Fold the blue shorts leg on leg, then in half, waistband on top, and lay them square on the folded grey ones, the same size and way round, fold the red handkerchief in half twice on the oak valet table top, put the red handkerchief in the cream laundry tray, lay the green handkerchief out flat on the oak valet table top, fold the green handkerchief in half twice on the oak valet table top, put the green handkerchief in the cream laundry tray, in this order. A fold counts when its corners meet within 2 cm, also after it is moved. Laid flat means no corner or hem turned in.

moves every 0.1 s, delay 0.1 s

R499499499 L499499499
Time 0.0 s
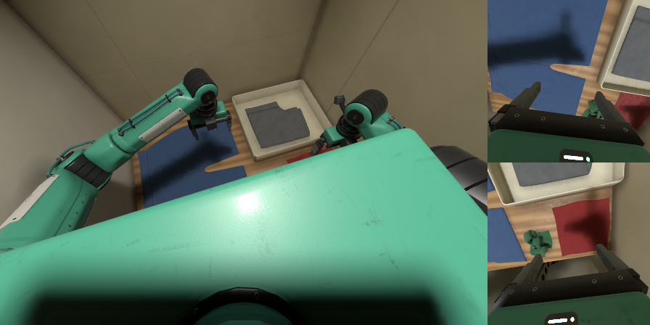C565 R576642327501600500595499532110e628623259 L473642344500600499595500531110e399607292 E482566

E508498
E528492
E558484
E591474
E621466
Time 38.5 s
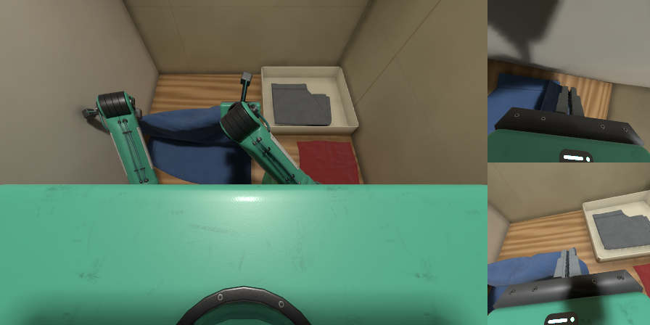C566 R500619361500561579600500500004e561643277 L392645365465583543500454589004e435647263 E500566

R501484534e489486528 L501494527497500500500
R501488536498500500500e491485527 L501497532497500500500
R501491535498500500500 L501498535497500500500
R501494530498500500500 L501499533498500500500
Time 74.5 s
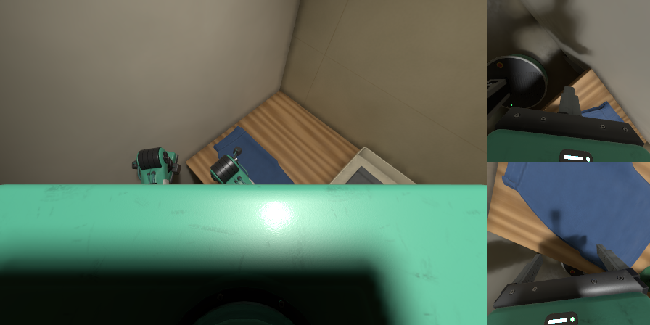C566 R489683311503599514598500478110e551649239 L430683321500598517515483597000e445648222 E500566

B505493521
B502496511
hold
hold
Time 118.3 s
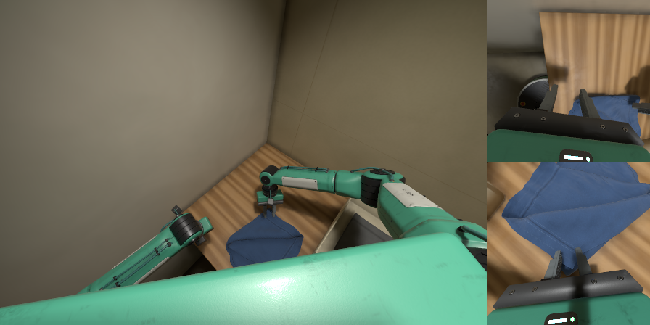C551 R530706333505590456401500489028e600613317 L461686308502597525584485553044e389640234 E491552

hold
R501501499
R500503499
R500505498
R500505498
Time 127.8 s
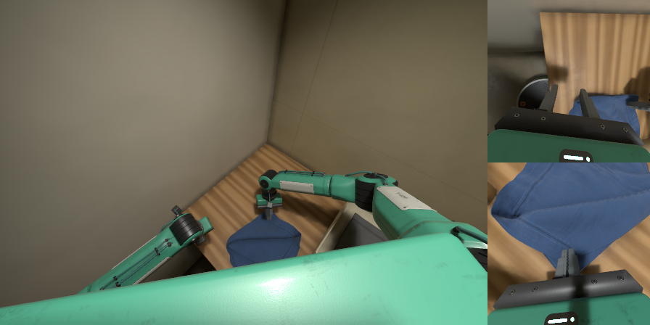C551 R531713333505590456401500489002e597616316 L461686308502597525584485553044e389640235 E491552

R501493496
R501490495503500500500
R501488493505500500500
R501487492508500501500
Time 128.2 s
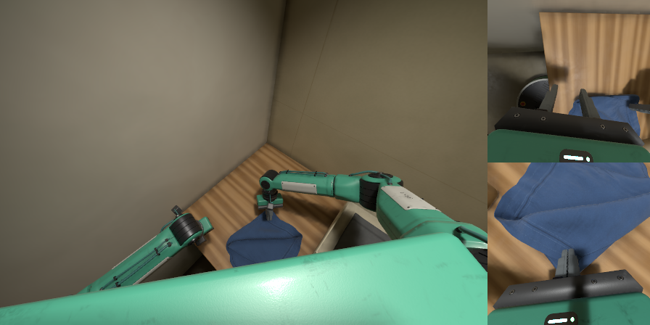C551 R531709331505592461401500489001e601614315 L461686308502597525584485553044e389640234 E491552

R502487492510500501500
R501487491511500501500
R501488491510500501500
R502490491509500501500
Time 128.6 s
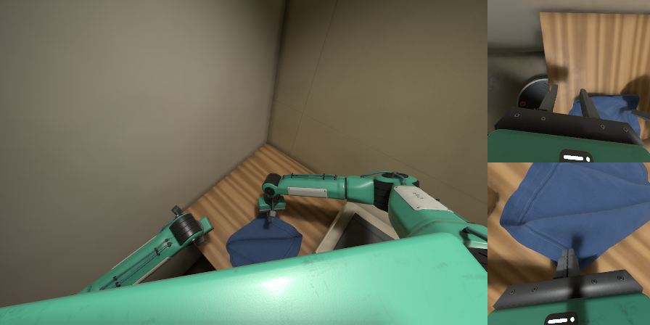C551 R531704328503597475401501489001e609611313 L461686308502597525584485553044e389640234 E491552

R501492492508500501500
R501494492507500501500
R501495494505500501500
hold
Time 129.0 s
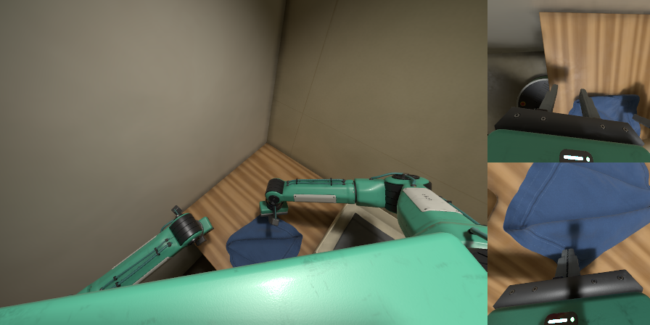C551 R532701325502599485401500489001e613610311 L461686308502597525584485553044e389640234 E491552

hold
R500500499
hold
R500499499500500500533
R500498501500503498500
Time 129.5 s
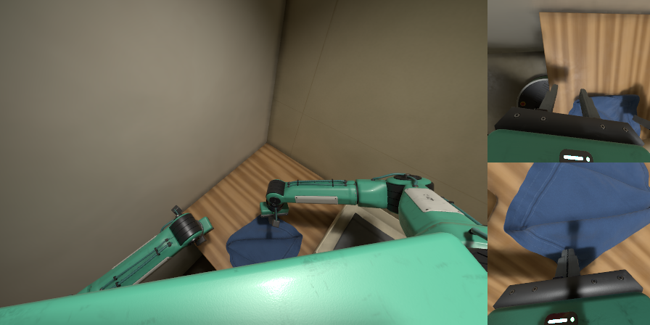C551 R532701325502599485401500489001e614610310 L461686308502597525584485553044e389640234 E491552

R499496505500508497500
R498495508500512495500
R498495509499514494500
R498495510499516494500
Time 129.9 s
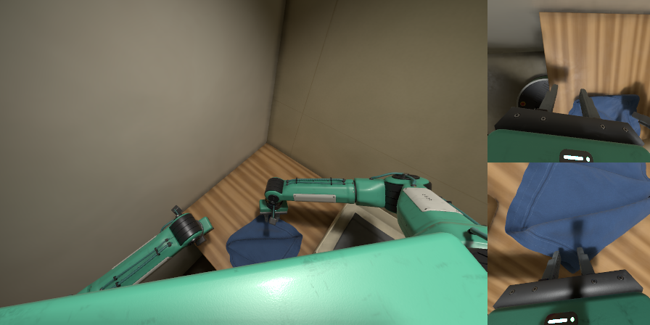C551 R532700328505599485400505502034e611611312 L461686308502597525584485553044e389640235 E491552

R499495510499517494500
R499495509499517493500
R498496510499517493500
R498497510499517494500
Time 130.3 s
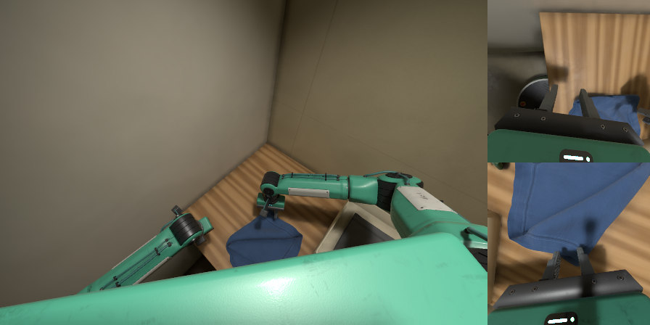C551 R531698332510598481404515526034e607612313 L461686308502597525584485553044e389640234 E491552

R498497509499517494500
R499497508499517493500
R499498508500517493500
R499498508500518493500
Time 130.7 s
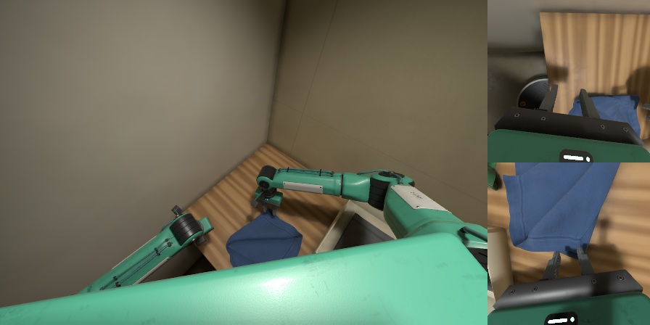C551 R531698335513596477414523545034e604613314 L461686308502597525584485553044e389640234 E491552

R499498507499517494500
R499498505497516494500
R499499505495516493500
R500499505493516493500
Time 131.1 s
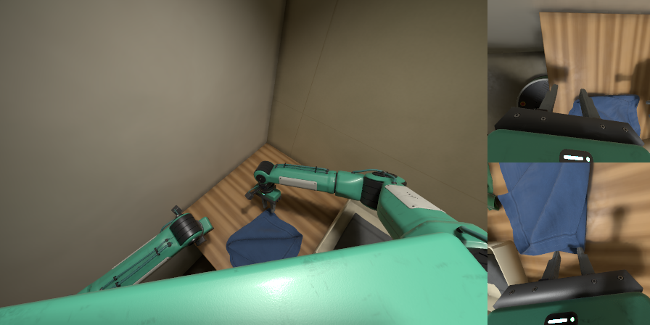C551 R530697339516594469432533566034e598615316 L461686308502597525584485553044e389640234 E491552

R499500505492515494500
R499501504492515494500
R499502503492515493500
R500502503492515493500
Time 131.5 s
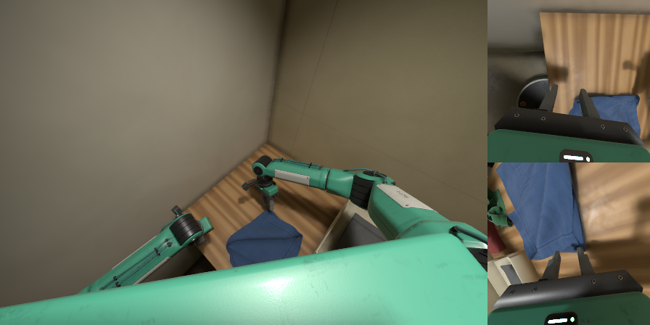C551 R530698341516589457449545573034e594616317 L461686308502597525584485553044e389640234 E491552

R499502503492515494500e482501506
R499504503492515494500
R499504503492514494500
R499504502493513494500
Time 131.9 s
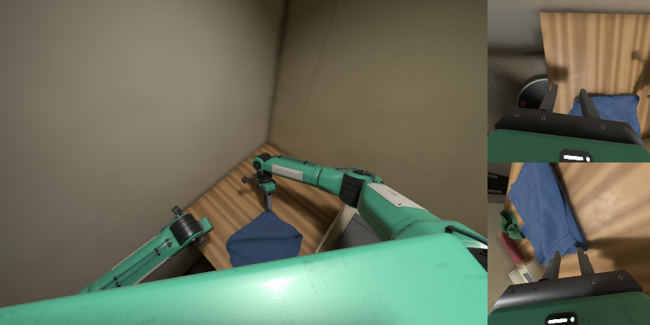C551 R529700343513580441474560576034e585618319 L461686308502597525584485553044e389640234 E491552

R499504502494512495500
R499503501495509496500
R500502500497507497500
hold
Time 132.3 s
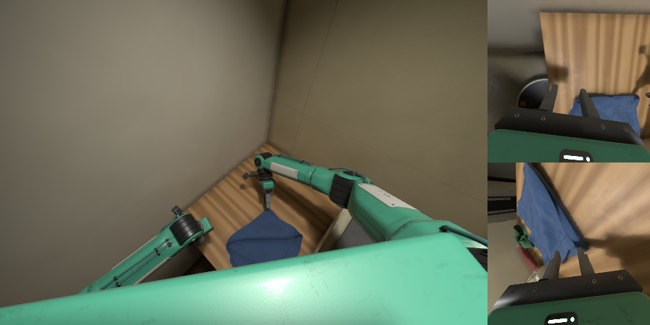C551 R529701344509574433489567573034e580619319 L461686308502597525584485553044e389640234 E491552

hold
R500499499500500500500
hold
hold
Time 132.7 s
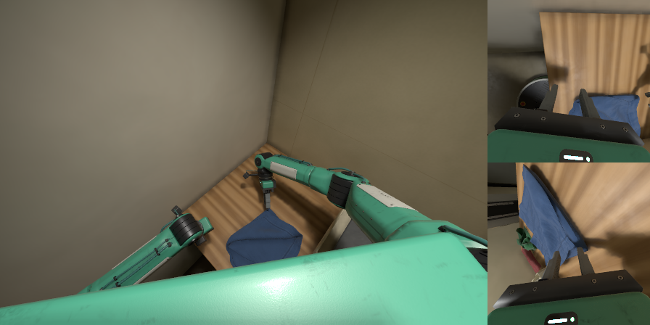C551 R529702344508573432492569572034e580619319 L461686308502597525584485553044e389640234 E491552

R502499500499504500490
R505500499498508500500
R507500498497512500500
R507501497496514501500
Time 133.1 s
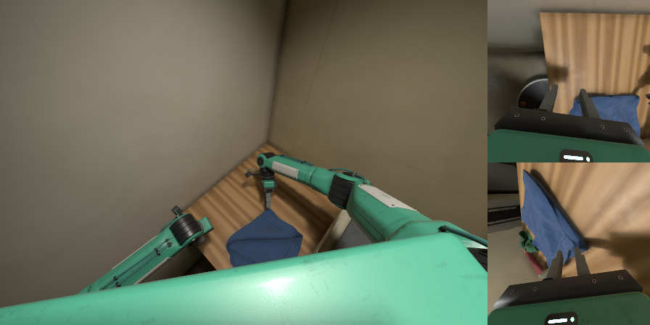C551 R530702344501571429499571571024e582620318 L461686308502597525584485553044e389640234 E491552

R507501497495516501500
R507502496495517501500
R506501495495517501500
R504502494495517501500
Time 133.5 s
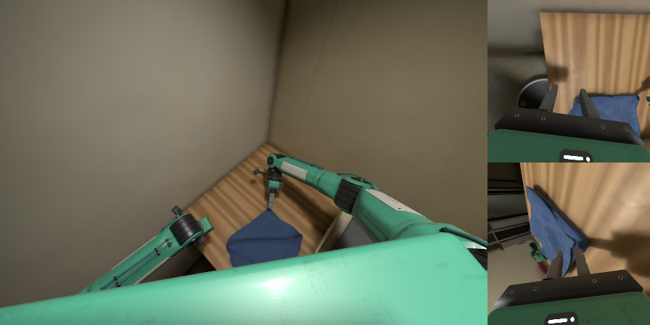C551 R533703343483565426514576564024e587622314 L461686308502597525584485553044e389640234 E491552

R504502494495517501500
R503503493496517502500
R503503494497515502500
R502503494497513502500
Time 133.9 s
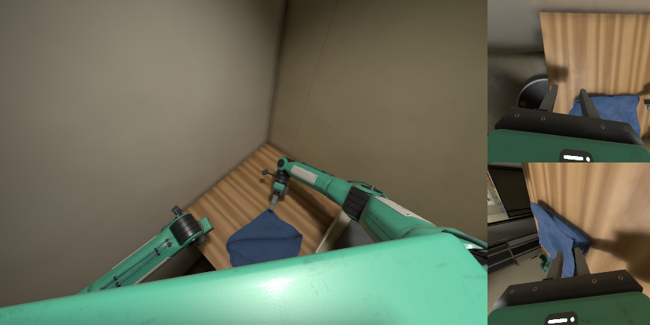C551 R534704341464560429527580554024e593625309 L461686308502597525584485553044e389640234 E491552

R501502495498511501500
R501501496499508501500
R501501497499504500500
R500499499e500498503
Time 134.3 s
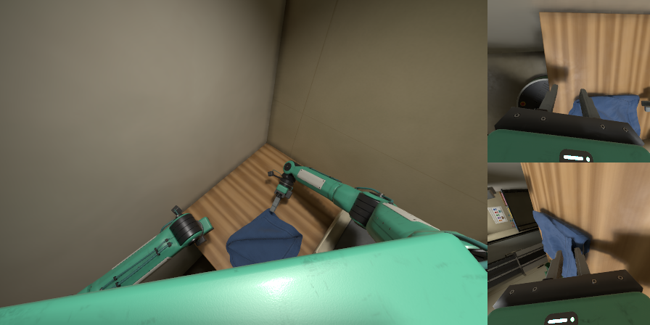C551 R535705339455558432532581548024e596626305 L460686308502597525584485553044e389640234 E491552

hold
hold
R500500499
R499501497
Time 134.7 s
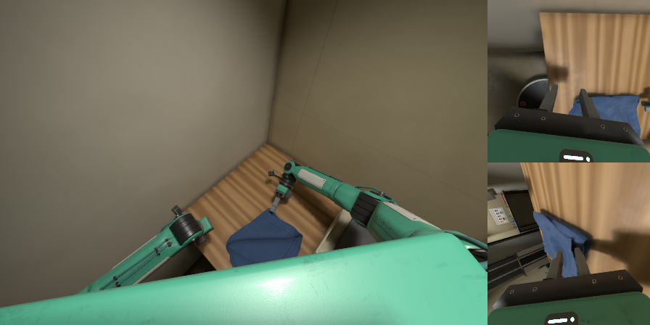C551 R535705339455558432533581548024e597626306 L461686308502597525584485553044e389640234 E491552

R498502495501501501500
R497503495
R498503495
R497502495
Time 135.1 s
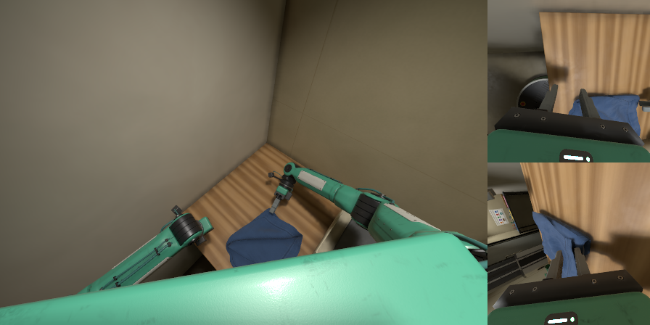C551 R534706338454558433532581549024e597626305 L461686308502597525584485553044e389640234 E491552

R497503495
R497503495
R497503494
R497502495
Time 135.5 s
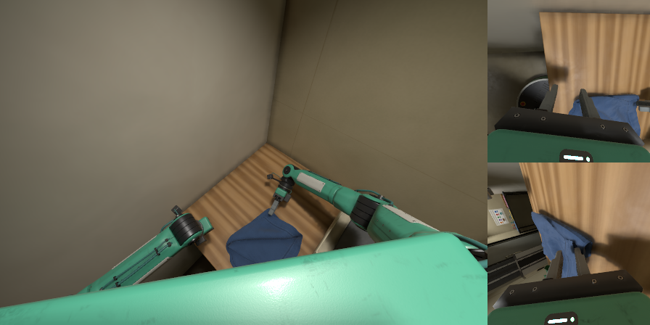C551 R533708336454558433532581548024e597627304 L461686308502597525584485553044e389640234 E491552

R497502495
R498502495
R497503495
R497503495
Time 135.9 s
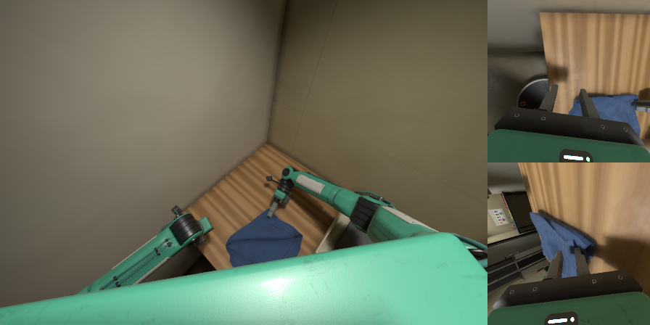C551 R532709335454558433532581549024e597628303 L461686308502597525584485553044e389640234 E491552

R497503495
R498502496
R501498500
hold
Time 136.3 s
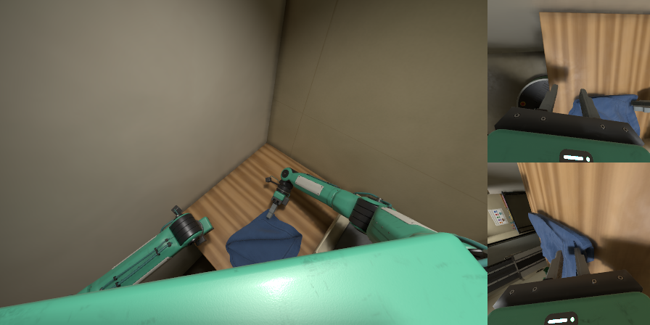C551 R531710334454558433532581549024e596629303 L461686308502597525584485553044e389640234 E491552

hold
hold
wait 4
R503496504
R506492508500500499503
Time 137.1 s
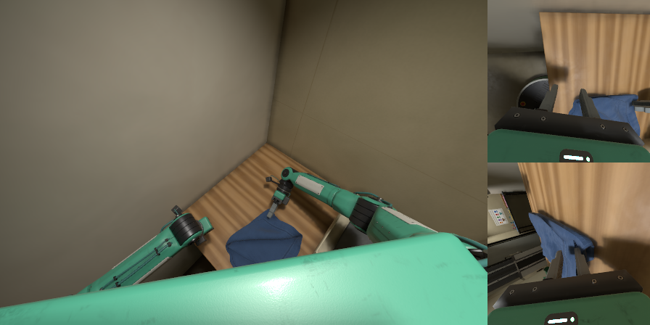C551 R532709335454558433532581548024e596628303 L461686308502597525584485553044e389640234 E491552

R506491508504500496500
R504493504509501493503
R502494500512501491500
R501496497513501490503
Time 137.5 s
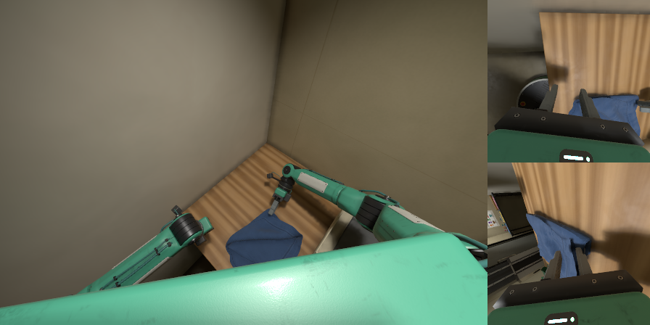C551 R534706337458566438538575554029e600626303 L461686308502597525584485553044e389640234 E491552

R500497496514502490500
R499499496515502490500
R499499496514502491500
R499500496514501490505
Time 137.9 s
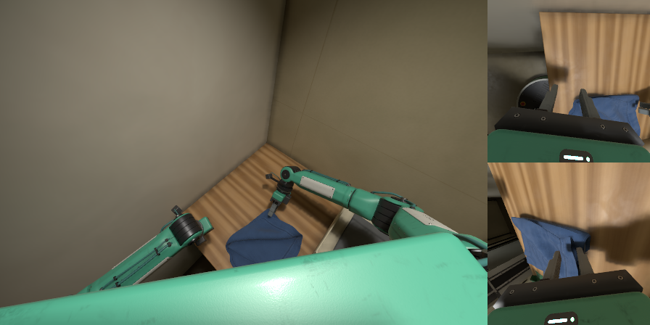C551 R533706336469585457550553568032e611623299 L460686308502597525584485553044e389640234 E491552

R499501496514501490500
R499500496514500490500
R498501495514500490500
R498501496514500490505
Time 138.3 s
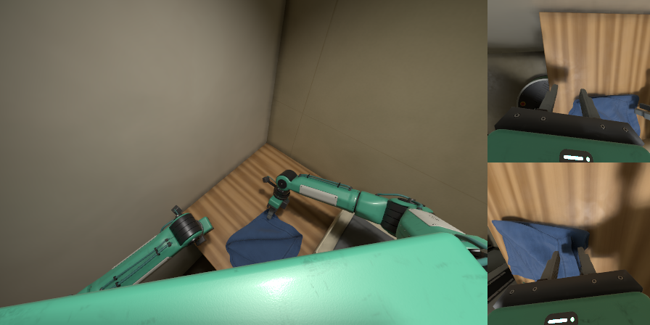C551 R533706335482595476557530576037e614622298 L460686308502597525584485553044e389640235 E491552

R498501496514500489500
R498501495513500489500
R496501496512500491500
R497501496511500492500
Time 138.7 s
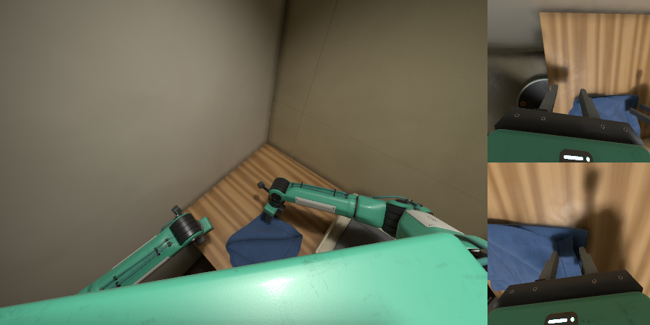C551 R532707334496600495560506580042e613623297 L461686308502597525584485553044e389640235 E491552

R498501496509499493500
R498501496506499495500
R499500498503500498500
hold
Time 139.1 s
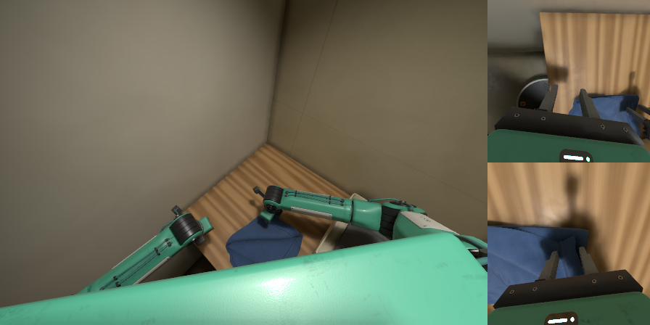C551 R531708333504600504560494580042e611624297 L461686308502597525584485553044e389640235 E491552

hold
hold
R500500500
R500502502501500499500
R500503503
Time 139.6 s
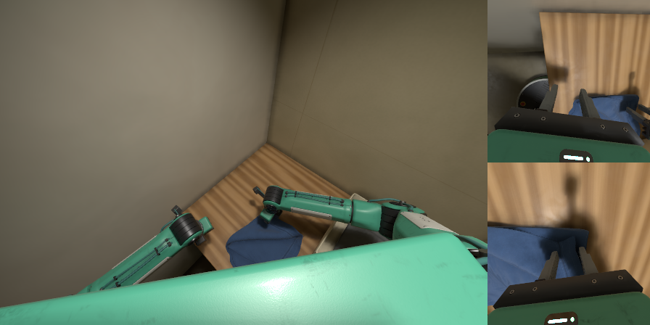C551 R531708333504600504560494580042e611624297 L461686308502597525584485553044e389640235 E491552

R500504501
R500505500
R500506499
R500505499
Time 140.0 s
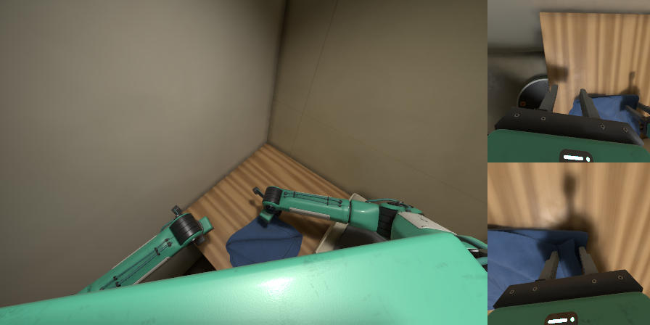C551 R531710334504600505560493580042e610625297 L461686308502597525584485553044e389640235 E491552

R500505499
R500505499
R500505499
R500505499e498499502
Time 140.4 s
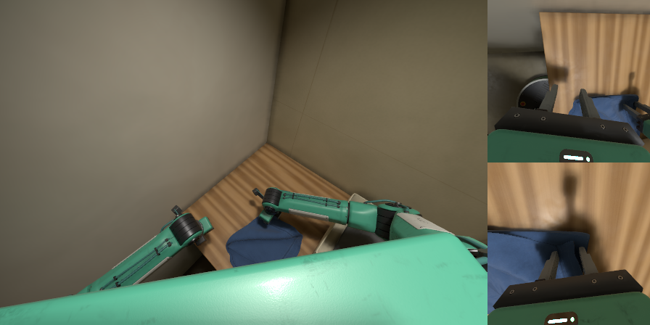C551 R531712334504600505560493580042e609626297 L461686308502597525584485553044e389640235 E491552

R500505499
R500498499
hold
R501499499
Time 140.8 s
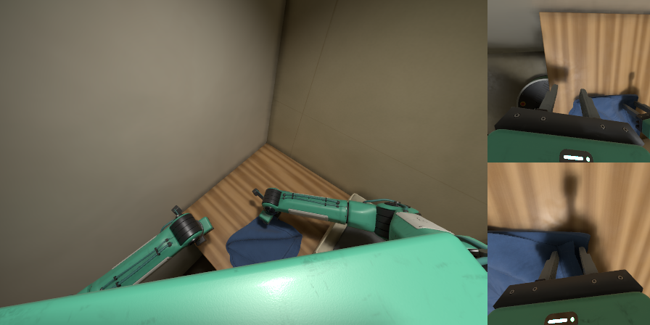C551 R531713334504600505560494580042e609626297 L461686308502597525584485553044e389640235 E491552

hold
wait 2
R500500498500500501494
R499501497500500501490
R499501497
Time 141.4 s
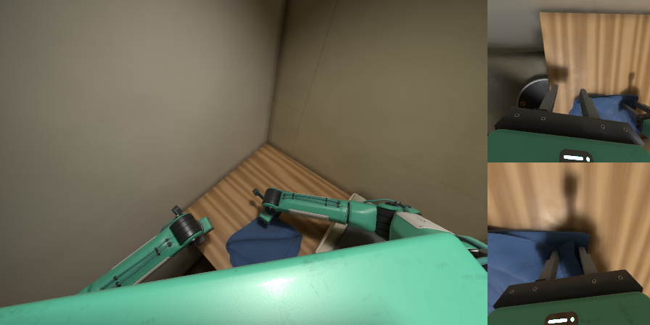C551 R531713334504600505560494580036e609626297 L461686308502597525584485553044e389640235 E491552

R498500497500500500494
R498500497
R498500497500500500495
R498500496
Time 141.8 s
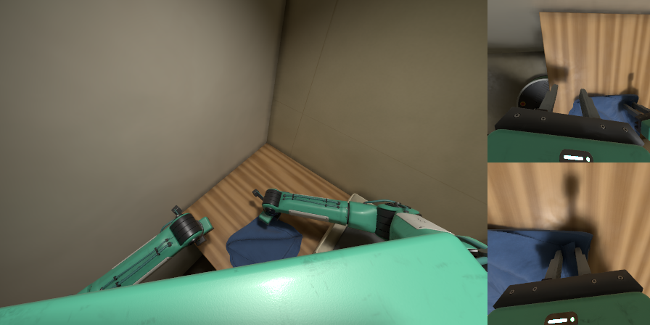C551 R530713333503600505560494580022e609626297 L461686308502597525584485553044e389640235 E491552

R498500497500500500496
R498500497
R499500497
hold
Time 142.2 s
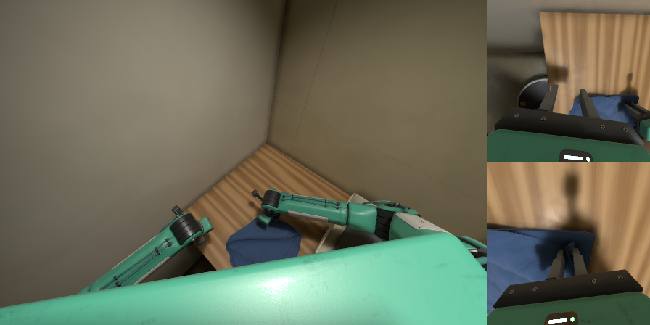C551 R530713332503600505560494580018e609626296 L461686308502597525584485553044e389640235 E491552

hold
hold
R499500499500500500491
R498500498500499500491
R497500497500499500493
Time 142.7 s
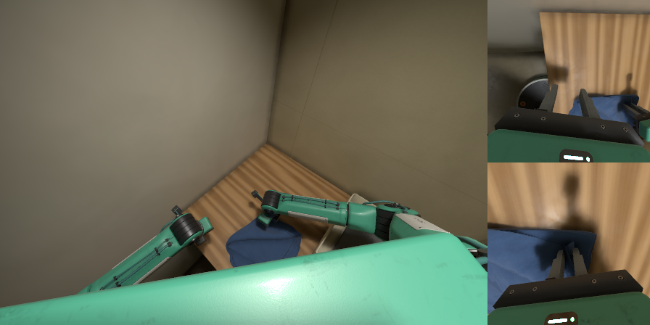C551 R529713331503600504560495580009e608627296 L461686308502597525584485553044e389640235 E491552

R498500497
hold
R499500498
hold
